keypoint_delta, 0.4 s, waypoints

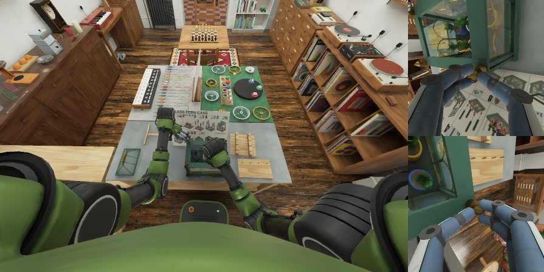R 125 762 257, 62 79 -3, 78 -62 -3, 5, tips 0 -11 144, 12 13 146, -12 10 146. L -111 763 425, 60 78 -17, -76 62 20, 6, tips 0 11 144, 12 -11 146, -12 -13 146. Base. Camera 986, 0 86 51, 100 0 0

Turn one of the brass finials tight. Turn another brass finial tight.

R540501568441497396420503371t500503499i500497499m500499499 L558502559415497408386504388t500497499i500504499m500503499 B500500500
